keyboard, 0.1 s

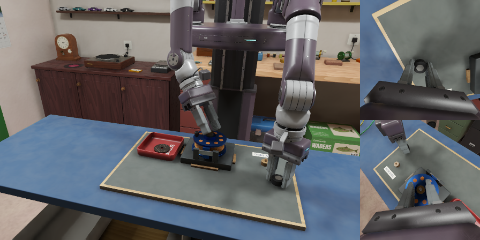R 92 333 665, 40 77 -49, -78 1 -62, 31. L 256 411 536, -1 100 0, -69 0 72, 31. Base. Camera 441, 0 42 91, 100 -1 0

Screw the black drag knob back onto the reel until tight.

R> a9 r11 w3 z35 L> a10 r11 w9 x9
